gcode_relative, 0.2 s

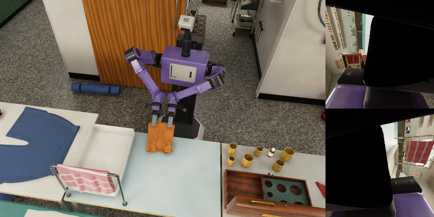R 541 -107 890, 90 9 -43, 43 4 90, 8. L 528 4 890, 90 10 -43, -43 -4 -90, 8. Base. Camera 1571 207 2215, -66 -16 -73, -25 97 1

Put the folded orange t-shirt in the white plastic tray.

T1 G91 G1 X0.1 Y-0.2 Z14.2 A-0.6 B6.3 C-0.3 S6.8
T2 G91 G1 X0.0 Y0.5 Z14.1 A-0.5 B6.3 C0.0 S6.8
